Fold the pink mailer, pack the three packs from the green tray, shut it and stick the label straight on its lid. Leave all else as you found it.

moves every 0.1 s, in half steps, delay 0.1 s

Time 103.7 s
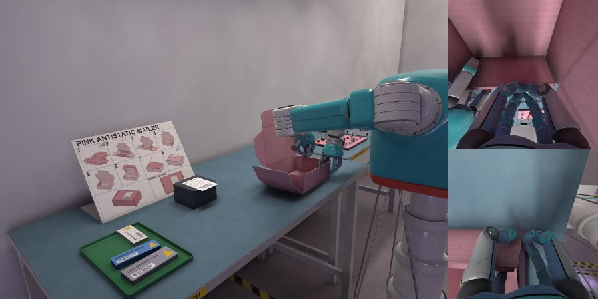C516 R609612547492600504504504400012t500483620i507500619m500508620r483500621e676563583 L590596566525590536404527499000t500506623i505500622m500494624r495500625e552542479

Rt500498502i503500502m500502502 L497532495t500480485i471500477m500532474r532500473
L497516497t500479485i471500476m500533473r532500472
L498496498t500478484i470500475m500534472r533500471
R500498502 L500476500t500478483i469500473m500534470r534500469
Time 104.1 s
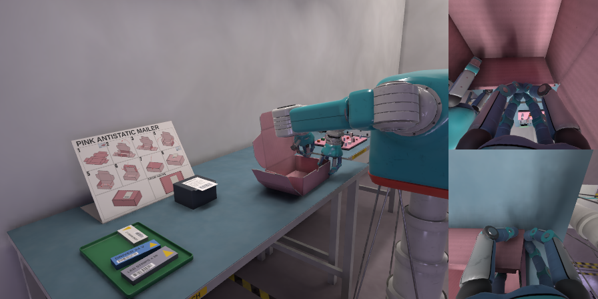C516 R608612547491600503504504400017t500480622i511500621m500511622r482500621e676564583 L590596565524591534403526499000t500506623i505500623m500494624r495500624e552541479

Rt500499501i511500502m500511501r498500502 L502470500t500477483i468500472m500535469r535500468
Ri510500502m500513502 L502480498t500476482i467500471m500536467r535500467
Rm500510502 Lt500476481i466500470m500537466r536500465
Rm500503501 Lt500475480i466500468m500537464r537500464
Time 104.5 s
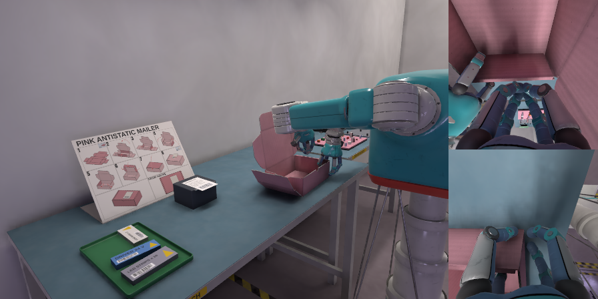C516 R608612547491600504504504400029t500479623i520500623m500521624r480500623e676563583 L590592565524591534403526499000t500505623i505500623m500495624r495500624e551539479

Li465500467m500538463r538500463
Lt500474479i464500466m500539462r538500462
Lt500479485i470500476m500533473r532500472
R502498498 Lt500486490i479500485m500525482r524500482
Lt500492495i488500492m500515490r515500490
Lt500498499i496500498m500507496r506500496
R502498498 Lt500498498
Lm500507496
L497494493t500498498i496500498m500507496r506500496
L486480472500500502500t500508500i507500500m500495499r495500499
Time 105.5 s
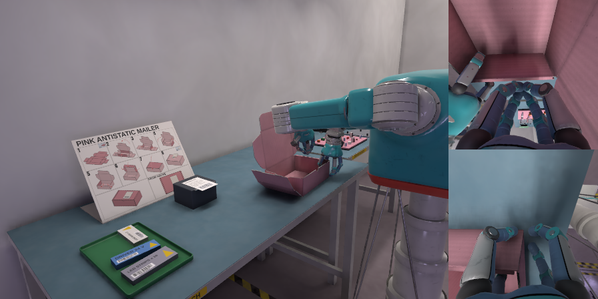C516 R609612547491600503504504400028t500479623i520500623m500521624r480500623e676563583 L590592565524591534403525499002t500508623i507500623m500493625r493500624e551539479

L475466447t500524501i525500501m500476500r476500500
L465456429501500504500t500530500i532500500m500469499r469500499
L459454417499500504500t500526499i530500500m500470499r469500499
L453456408499500504500
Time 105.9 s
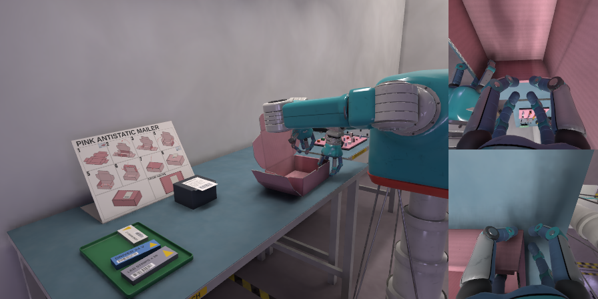C516 R609612547491600503504504400028t500479623i520500623m500521624r480500623e676563583 L583585553521592534403523499047t500532624i529500624m500472624r472500624e538534468

L449466399499500504500i509500499r490500499
L442476381502500502500
L438484361504500499500t500500501m500499500r499500500
L432488344507502497500
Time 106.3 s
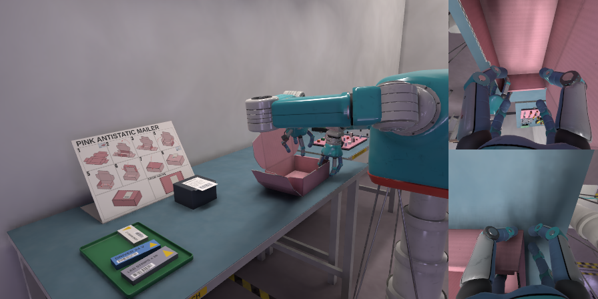C516 R609612547491600503504504400028t500479623i520500623m500521624r480500623e676563583 L570578529519592536402520498071t500542622i542500623m500458623r458500623e524531442

L430490335507502497500i499500500r501500500e468476302
L434490342509502498500t500499500m500501500e496464305
L441498358511502498500
L449526376515502499500
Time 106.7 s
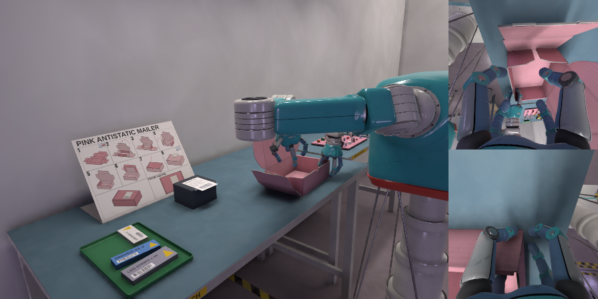C516 R609612547491600503504504400028t500479623i520500623m500521624r480500623e676564583 L555577495520589542402522501070t500541623i541500623m500458623r459500623e522524400

L460554395518502502500
L468570413518502504500
L477566436514502503500
L487540464508500502500
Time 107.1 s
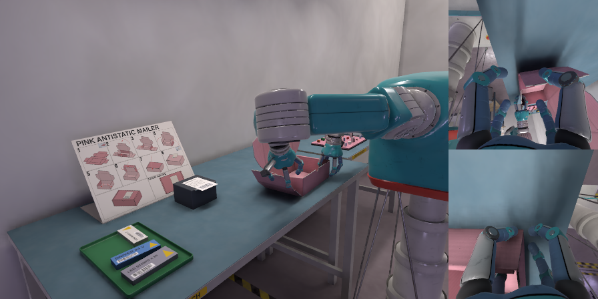C516 R609612547491600504504504400028t500479623i520500623m500521624r480500623e676564583 L547589474520583552402520505069t500541623i541500623m500459623r459500623e532521377

hold
hold
hold
Rt500505500i495500500m500495500r505500500 L503506503t500499500i498500500m500502500r502500500
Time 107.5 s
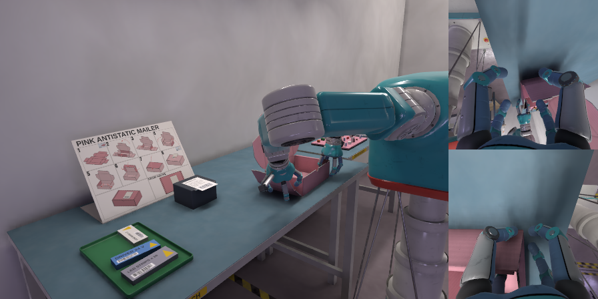C516 R609612547491600503504504400028t500479623i520500623m500521624r480500623e676564583 L546593472519582554402519506069t500541623i541500623m500459623r459500623e532521376

L505516507i499500500m500501500r501500500
Rt500501500i499500500m500498499r501500500 L508518512
Rt500504498i494500497m500493497r506500497 L509516516498500498500t500496500i496500500m500504500r504500500
R500500500t500508496i488500494m500487494r512500494 L512512527498500491500t500495500i495500500m500505500r505500500
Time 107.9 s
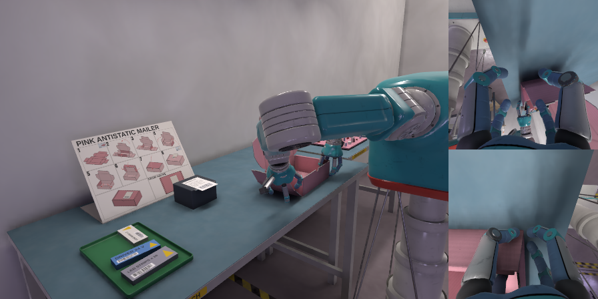C516 R609612547491600504504504400021t500483623i517500623m500517623r483500623e676564583 L547596474520582554402520506067t500540623i540500623m500460623r460500623e530525379

R500502500t500512494i483500491m500483491r517500491 L520510539499502487500t500505500i505500500m500495500r496500500
R500502500t500511495i486500493m500486492r515500492 L531512537512502501500t500508500i508500500m500492500r492500500
Rt500508496i495500498m500492496r511500495 L541514529528504514500t500503500i503500500m500497500r496500500
Rt500508496i495500498m500492496r511500494 L548510531532506513500t500507500i507500500m500493500r492500500
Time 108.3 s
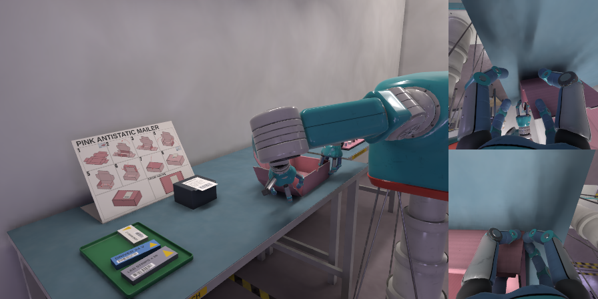C516 R609613547491600503504504400009t500487621i507500619m500509620r488500621e676565583 L552599482522579558403521508073t500543623i543500623m500457623r458500623e528533383

Rt500507497i498500499m500495498r509500496 L550508542531506509500t500504500i504500500m500496500r496500500e502562509
Ri497500498m500494497r510500495 L546508551530508505500t500507500i507500500m500493500r492500500e504570519
Rt500506497 L541508554531510501500t500503500i503500500m500497500e507572522
Ri498499499m499495497r508499496 L533506552526510504500r495500500
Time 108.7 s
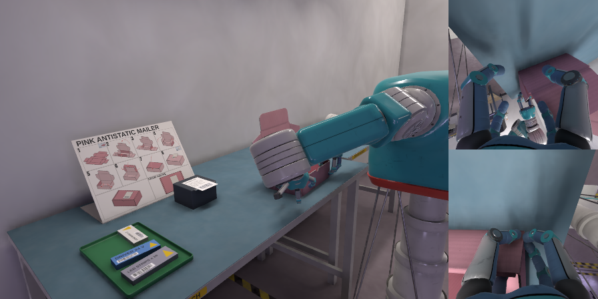C516 R609613547491600504504504400009t500486622i508500619m500509620r488500621e676564583 L563601493523562575403513519084t500549623i549500623m500451624r451500623e529548387

Rt500505498i499499500m499497498r507499497 L528502547519506508500t500499500r499500500
Ri500499500m499497499r506499497 L522500542512502511500t500495500i494500500m500506500r507500500
Rt500504498i500499500m499498499r506499498 L514498538505498513500t500491499i487500499m500513499r514500499
Ri500499500m499498499r505499498 L507496534503496515500t500486498i481500497m500519497r519500498
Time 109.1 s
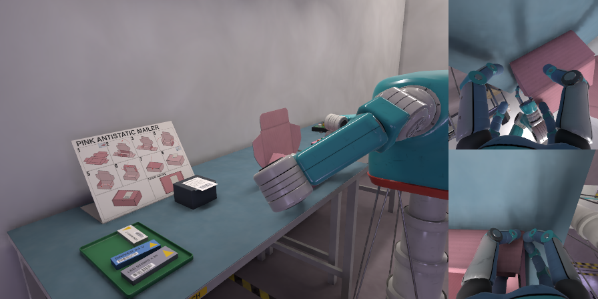C516 R609613547491600504504504400010t500486622i509500620m500509620r488500621e676564583 L567602502521555581403505522080t500547623i546500624m500454624r454500623e532561392

Ri500499500m499498499r505499498 L505498532501496513500
Ri500499500m499499499r505499498 L503502525495494511500t500501501i503500501m500497501r497500502
Ri500499500m499499499r505499498 L502504517489490512500t500502502i506500502m500494502r495500503
Ri499499500m499499500r505498498 L506504511479484514500t500502501i507500502r495500502
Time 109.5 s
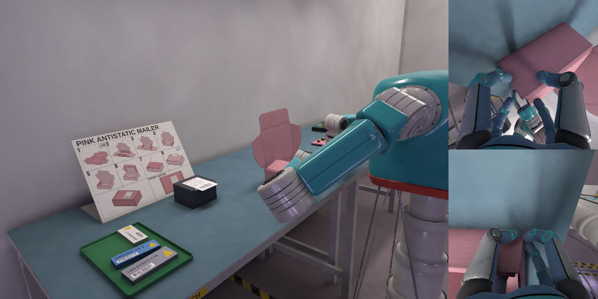C516 R609613547491600504504504400010t500486622i509500620m500509620r488500621e676564583 L568601508511558581402495517062t500539623i537500623m500463623r461500623e534568398

Rt500505498i499498500m499498500r505498498 L507506508468478513500t500496500i501500501m500501500
Ri498498499m499497499r506498497 L507506504455476509500t500496499i493500499m500507499r508500499
Ri498498499m499497499r506498497 L506508501442474502500t500494499i489500498m500511498r512500498
Ri499498499m499499499r505498497 L503508503427476498500i490500498r513500498
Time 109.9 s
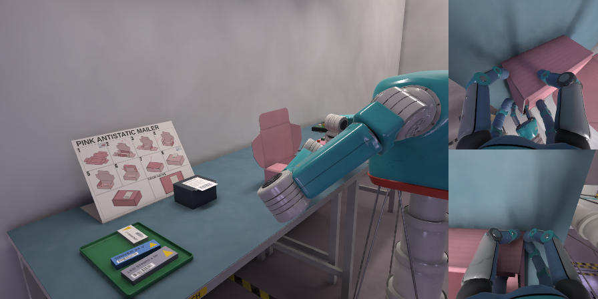C516 R609613547491600504504504400010t500485622i509500620m500509620r488500621e676564583 L569603509496576565400492503058t500537623i536500623m500466623r460500623e533572416

Rt500504498i500498500m499500499r504498498 L502508500417478496500t500494499i493500499m500507499r511500498
Ri501498500m499500500r504498498 L502512502422484499500t500494499i495500499m500505499r509500498e508464633
Ri500498500m499499500r504498498 L502518502438490505500r507500499e505452606
Rt500506497i498498499m499497499r506498497 L500524500457494509500e506454577
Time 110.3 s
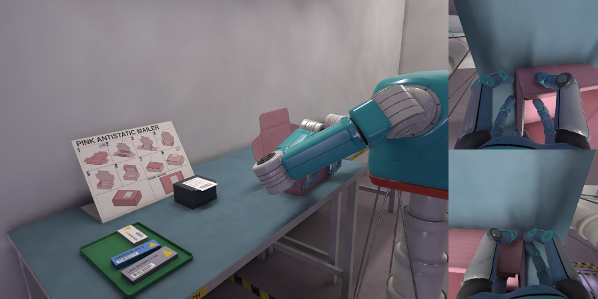C516 R609613547491600504504504400011t500486622i509500620m500510620r488500621e676564583 L570606509491599514401492492044t500531622i527500621m500474621r469500622e534564444

Rt500507497i496498498m498496498r507498497 L498528500471496512500e506466555
Ri497498498m498496498r507498497 L498518498t500499500r502500500e506482530
Ri497498499m498497499r507498497 L500506500495500503500t500501500i502500501m500498501r499500500
Rt500505498i498498499m498497499r507498497 L498500498t500502500i504500501m500496501r498500500
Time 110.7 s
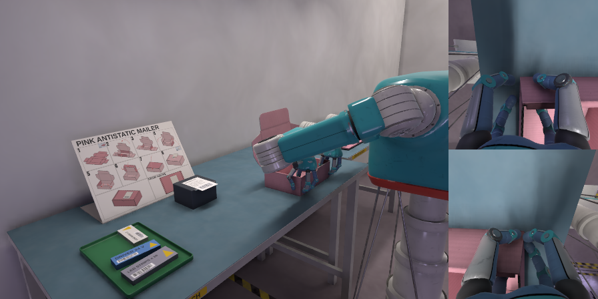C516 R609613547491600504504504400010t500486622i508500619m500509620r488500621e676564583 L570611508485599495402484492041t500530622i526500621m500475621r471500621e535559452

Ri499498500m498498499r507498497 Lt500503500i505500501m500495501r497500501
Ri499498499m498498499r506497497 Lt500503501i504500501m500496501r497500501
Rt500504498i500498500m498499499r505497498 L500500498t500500501i503500501m500496501r499500501
Ri500497500m498500500r504497498 L508504492500504500500i502500501m500497501r500500501
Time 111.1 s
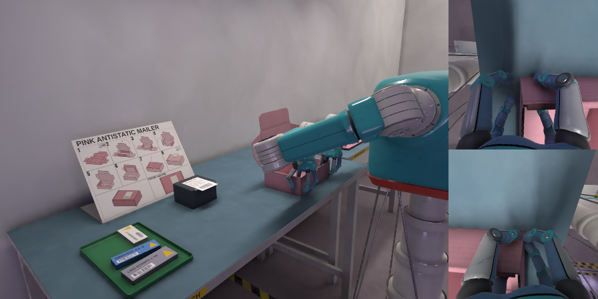C516 R609613547491600504504504400010t500486622i509500619m500509620r488500621e676564583 L570611508484599495402484493049t500533622i530500622m500471622r468500622e535559452

Ri500497500m498500500r505497498 L513508487500506498500t500496500i497500501m500504501r498500501
Ri500497500m498500500r505497498 L509508488502504498500t500489500i489500500m500511500
Ri500497500m498499500r505497498 L504504493502502498500t500489500i488500500m500512500
Ri499497500m498499500r506497498 L500500498503500497500t500499500i488500500m500512500
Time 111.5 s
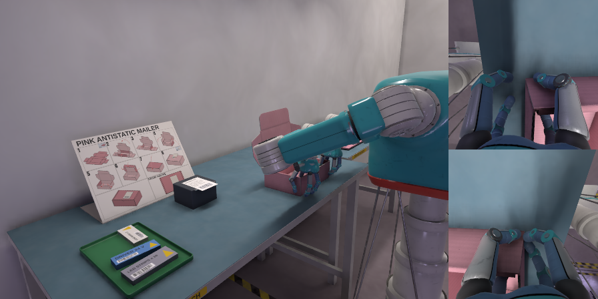C516 R609613547491600504504504400011t500486622i509500620m500510621r488500621e676564583 L571613506485599497401485495038t500527623i526500623m500475623r465500623e535561450

Ri499497499m498499499r506497497 L502498498505500495500t500499499i495500499m500504499r503500499
Ri499497499m498499499r506497497 L500498498508502492500t500487494i486500492m500514492r520500494
Ri500497500m498499500r505497498 L497498497511502488500t500475488i475500482m500526482r534500485
Ri500497500m498499500r505497497 L495496495515502487500t500471483i470500476m500530476r540500478
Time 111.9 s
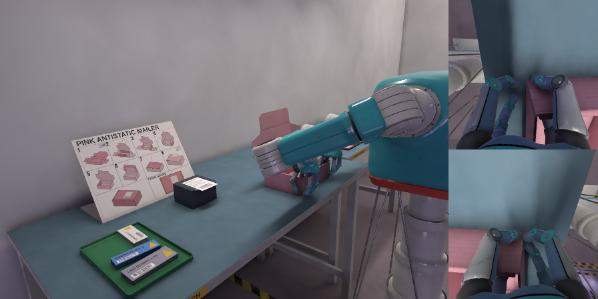C516 R609613547491600504504504400010t500486622i509500619m500510620r488500621e676564583 L571613506490599501401490496022t500523622i513500619m500488619r470500622e533561445

Rt500506497i499497499m498498499r506497497 L495494495518502485500t500474485i480500485m500520484r536500480
Ri498497499m498498499r506497497 L497494497516502485500t500476485i481500486m500519486
Rt500505498i498497499m498499499r506497497 L497494497513500487500t500477486r522500488
Rt500506498i498497499m498498499r507497497 L496494499513500488500t500480489i485500490m500516490r511501495
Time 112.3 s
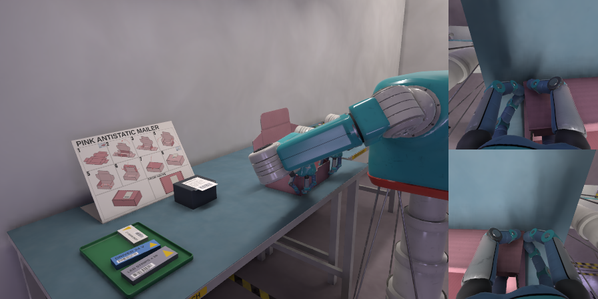C516 R609613547491600504504504400010t500486622i509500619m500509620r488500621e676564583 L570612505501599513400501496008t500516620i505500615m500495615r487500617e531563436

Rt500506497i497497499m498498499r507497497 L497496497512502490500t500480487i483500487m500518487r513501493
Ri497497499m498498499r507497496 L498496498508502493500t500479486i481500485m500519485r516502491
Rt500505497i498497499m498499499r506496497 L498498498t500476485i479500484m500522484r519502489
Rt500504498i499497500m498499500r505496498 Lr519503489
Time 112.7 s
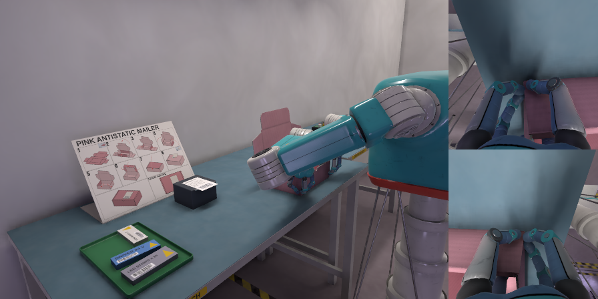C516 R609613547491600504504504400010t500486622i509500619m500509620r488500621e676564583 L569612505507598519400508497007t500515620i505500616m500495616r486500618e530563432

Rt500505498i499497499m498499500r506496497 Lt501476484i479500483r518503488
Rt500507497i498496499m498498499r508496496 Lt501476484m500522483r518504488
Ri497496499m498497499r508496496 Lt501476483r518504487
R500498498t500505498i498497499m498498499r506497497 L502496500500500502500t501476483r518505487
R501496496500504500500t500501500i500499500m499500500r502499500 L502498500494500507500t501476483r518505488
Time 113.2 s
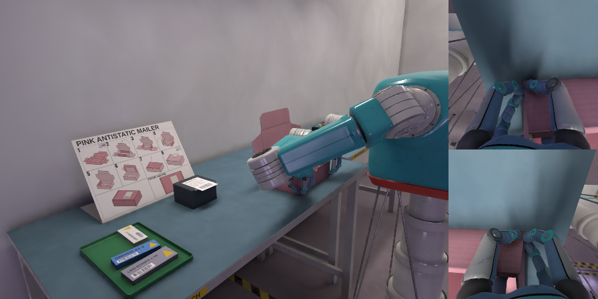C516 R609613547491600504504504400009t500486622i509500619m500509620r488500621e676564583 L569612505507598519400508497007t500515621i505500617m500495616r486500619e530563432

R501494494498506500500t500499500i501500500m500501500r499500500 L502498500489500512500t501476483r518506488
R501494496t500498500i503500500m500503500r498500500 L502498500487500512500t501476483r518506488
R500494498500502500500t500497499i504500500m500504500r496500499 L502498500490500510500t501476483r517506489
R500494498t500496500i506500501m500507501r495500500 L502498500492500508500t501476482r517507489
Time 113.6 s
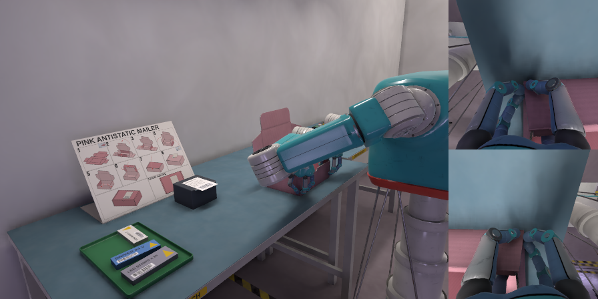C516 R609612547492600503501503400015t500483622i511500619m500511620r485500622e675564583 L569612505499599511400499496007t500515621i505500617m500495616r487500618e531562438

R500486498t500490500i512500502m500512502r489500501 Lt501475482r516507490
R503466497t500491501i512500503m500512503 Lt501475482r516507490
R505442495t500494501i510500503 L500498498500500502500t502475481r516508490
R505420495t500499501i506500502m500506501r496500501 Lt502475481r515508490
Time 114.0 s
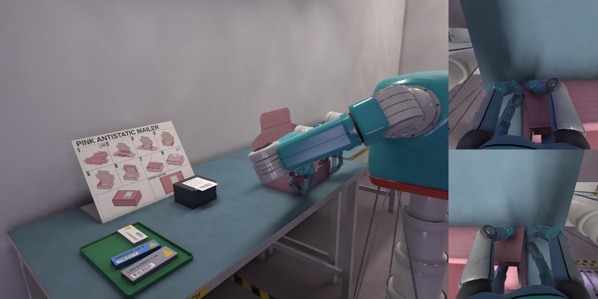C516 R609605546492600503501503400036t500474623i522500622m500523623r476500622e674562584 L569612506497600509400497496007t500515620i505500617m500495616r487500618e531562440

R491408494498498502500e475436519 Lt502474481r515508491
R437416488489496506500i502500500e448438505 Lt502474480r515508491
R387434483479494512500t500505500i495500500m500495500r504500500 Lt502474480r514509491
R371460474478494516500t500506500i495500500m500495500r505500500 Lt502474480r514509492
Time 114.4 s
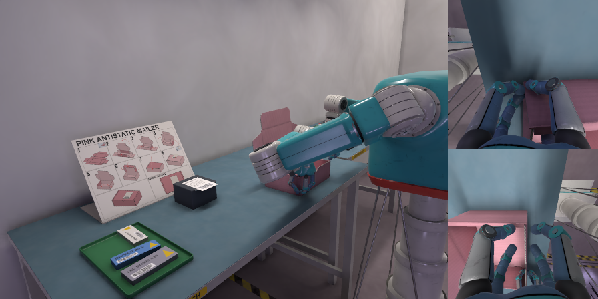C516 R600590544489599497503498400038t500474623i525500623m500526623r474500623e664551584 L569612505497600509400497496006t500515620i505500617m500495616r487500618e531562440

R375484464484496517500t500506500r505500500 Lt502474480r514509492
R382500451486498517500t500506500i495500500m500495500r505500500 Lt502474479r513510492
R386512442484500515500t500506500i495500500m500495500r505500500 Lt502474480r513510493
R391520439484500515500t500506500i495500500m500495500r505500500 Lt502474480r512510493
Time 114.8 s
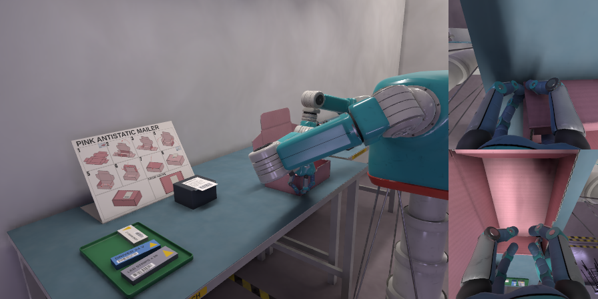C516 R573587535478596484507485401024t500482624i519500623m500520623r480500623e647551573 L569612505497600509400497496006t500514620i505500617m500495616r487500618e531562440

R401524439487498513500t500506500i495500500m500495500r505500500 Lt502474480r512510493
R419524447489500512500t500506500i495500500m500495500r505500500 Lt502474479r512511493
R439518460492500508500t500506500i495500500m500495500r505500500 Lt502474479r511511493
R468510479t500506500i495500500m500495500r506500500 Lt502474479r511511494
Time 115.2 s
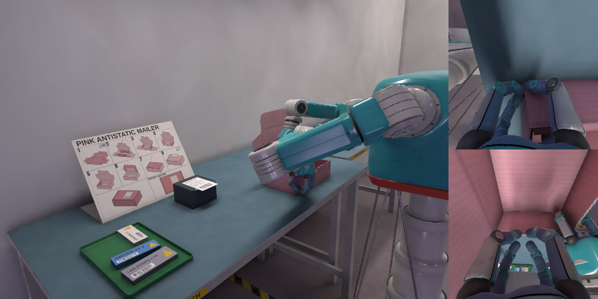C516 R551592522470592473509475404010t500490624i513500623m500514623r486500623e635552559 L569612505497600509400497496006t500514620i505500617m500495616r487500618e531562440

Rt500506500i494500500m500494500r506500500 Lt502474480r511512494
Rt500505500i494500500m500494500r506500500 Lt502474480r510512495
Rt500504499i494500499m500494499r506500499 Lt502474480r510512495
Rt500494499i502500499m500502499r498500499 Lt502474480r509512495
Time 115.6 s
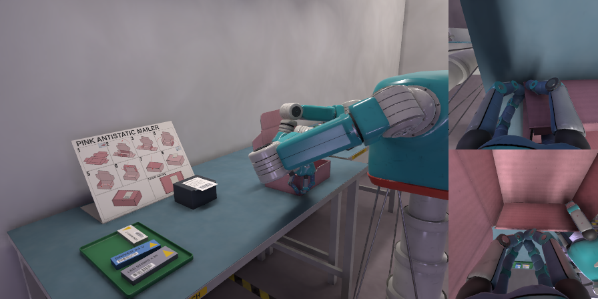C516 R550593521470591473509475404001t500494624i509500624m500508624r490500624e635552558 L569612505497600509400497496006t500514620i505500617m500495616r487500618e531562440

R500496498502502498500t500486499i511500499m500512500r489500499 Lt502474479r509513495
R500496498505502497500t500482499i516500499m500517500r484500499 Lt502474479r509513495
R498496498508500493500t500485500m500515500 Lt502474479r508513495
R498498500510500492500 Lt502474479r508513495
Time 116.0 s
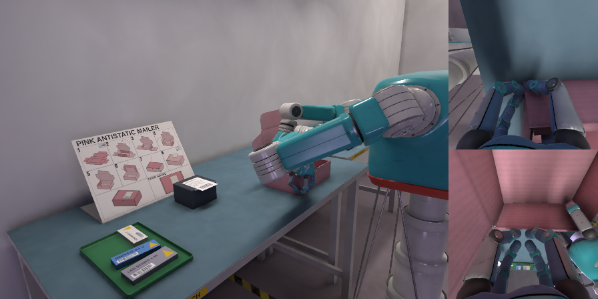C516 R550593521471593476508477403025t500480623i519500623m500519623r481500623e633551557 L569612505497600509400497496006t500514620i505500617m500495616r486500618e531562440

R500498498512502492500t500497500 Lt502474479r508513495
R500498498512502492500 Lt502474479r509513496
R498498500510502492500 Lt502474480r509513496
R498498498510502494500 Lt502474480r509513496
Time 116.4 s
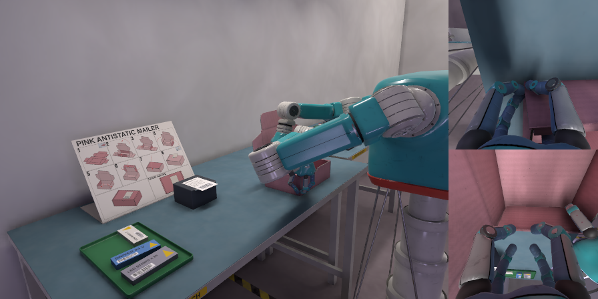C516 R549593522477596484506485401037t500475623i525500623m500525623r475500623e630547553 L569612505497600509400497496006t500514620i505500617m500495616r486500618e531562440

R498498498508502493500 Lt502474480r509513496
R500502498508500493500 Lt502474480r509513496
R499514496505500495500 Lt502474480r509513496
R499528496505500497500 Lt502474479r509513495
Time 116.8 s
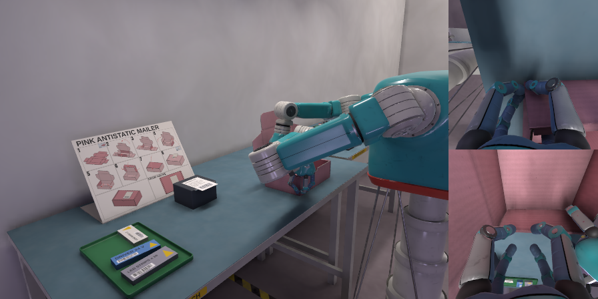C516 R549594521481598490505490401037t500475623i525500623m500525623r475500623e628546550 L569612505497600509400497496006t500514620i505500617m500495616r486500618e531562440

R501540496503500497500 Lt502474479r509513495
R500548498502500498500 Lt502474479r509513495
R500550500502500498500 Lt502474480r509513496
R502546498502500498500 Lt502474480r509513496
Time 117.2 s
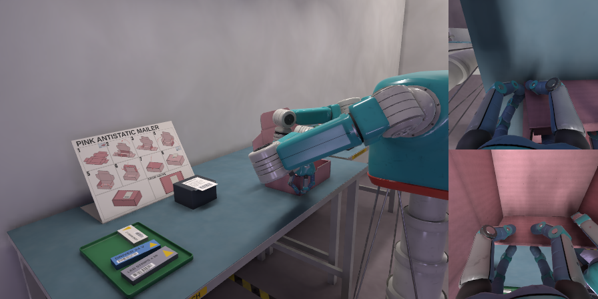C516 R548604521483598492504492400037t500475623i525500623m500525623r475500623e627550546 L569612505497600509400497496006t500514620i505500617m500495616r486500618e531562440

R502538498502500498500 Lt502474480r509513496
R502528498 Lt502474479r509513495
R502514500 Lt502474479r509513495
Lt502474479r509513495
